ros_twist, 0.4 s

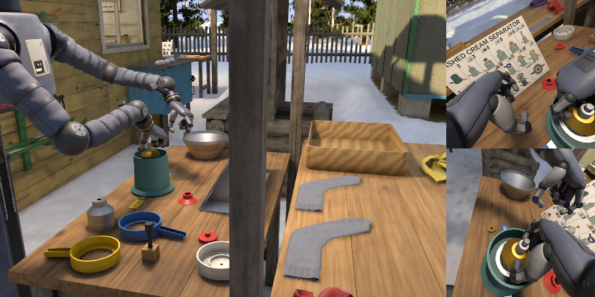R 435 143 163, -22 21 -95, 68 73 0, 27, tips 16 18 107, 17 75 108, 6 44 75, -10 40 66, -21 39 59. L 540 201 210, -14 -28 -95, -84 54 -3, 29, tips 16 -17 109, 16 -78 111, 6 -43 77, -10 -40 66, -22 -39 60. Base. Camera 669 -1314 614, 3 96 -29, 100 -3 -1

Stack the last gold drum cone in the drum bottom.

right_twist: {linear: {x: 0.000, y: 0.000, z: 0.000}, angular: {x: 0.00, y: 0.00, z: 0.00}}
right_gripper: {position: 0.027}
right_thumb: {thumb_x: 0.000, thumb_y: 0.000, thumb_z: 0.000}
right_index: {index_x: 0.000, index_y: 0.000, index_z: 0.000}
right_middle: {middle_x: 0.000, middle_y: 0.000, middle_z: 0.000}
right_ring: {ring_x: 0.000, ring_y: 0.000, ring_z: 0.000}
right_little: {little_x: 0.000, little_y: 0.000, little_z: 0.000}
left_twist: {linear: {x: 0.000, y: 0.000, z: 0.000}, angular: {x: 0.00, y: 0.00, z: 0.00}}
left_gripper: {position: 0.096}
left_thumb: {thumb_x: 0.001, thumb_y: 0.060, thumb_z: 0.023}
left_index: {index_x: 0.015, index_y: -0.051, index_z: 0.019}
left_middle: {middle_x: 0.001, middle_y: -0.144, middle_z: 0.095}
left_ring: {ring_x: 0.000, ring_y: 0.000, ring_z: 0.000}
left_little: {little_x: 0.000, little_y: 0.000, little_z: 0.000}
cmd_vel: {linear: {x: 0.000, y: 0.000}, angular: {z: 0.000}}
